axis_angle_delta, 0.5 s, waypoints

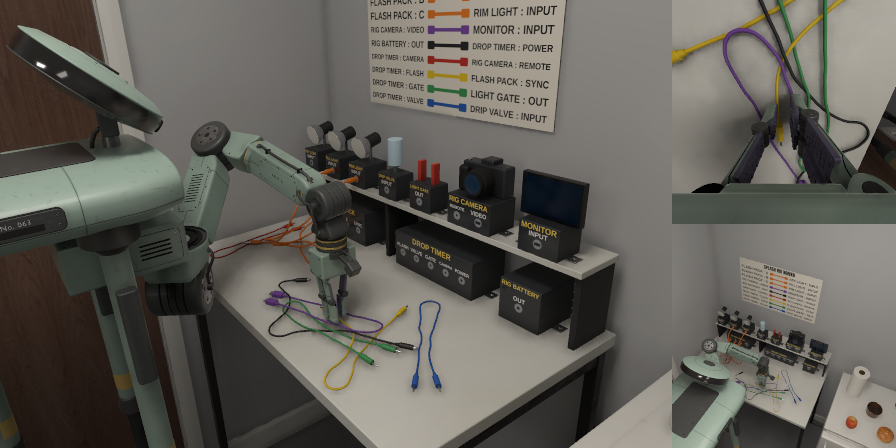R 504 -129 33, 0 0 -100, -100 0 0, 15. Base. Camera -27 -970 630, 50 78 -37, 83 -56 -6

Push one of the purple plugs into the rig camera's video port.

position: -0.1 0.0 11.0; rotation: 0.29 0.92 -0.27 0.1
base: 0.0 0.0 0.0
